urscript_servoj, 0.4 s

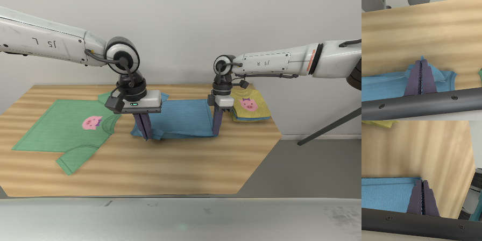R joints 98 25 -117 82 -59 84 -44, 412 -149 814, -42 -1 -91, -91 -3 42, 3. L joints 117 30 -120 113 -63 71 -109, 356 119 882, -18 -1 -98, -3 100 0, 4. Torso joints 303. Base. Head 0 54. Camera 143 0 1262, 59 0 -81, 0 -100 0
servoj([1.7134, 0.4396, -2.0502, 1.4300, -1.0309, 1.4693, -0.7658]) # right
rq_move(249) # right
servoj([2.0413, 0.5320, -2.0880, 1.9666, -1.0982, 1.2395, -1.9007]) # left
rq_move(248) # left
set_torso([0.303])
set_base([0.000, 0.000, 0.0000])
set_head([-0.0006, 0.9436])

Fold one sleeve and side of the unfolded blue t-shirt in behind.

servoj([1.7252, 0.4399, -2.0716, 1.4471, -1.0192, 1.4511, -0.7629]) # right
servoj([2.0347, 0.5374, -2.0995, 2.0154, -1.1222, 1.2098, -1.8623]) # left
set_torso([0.304])
set_head([0.0011, 0.9431])
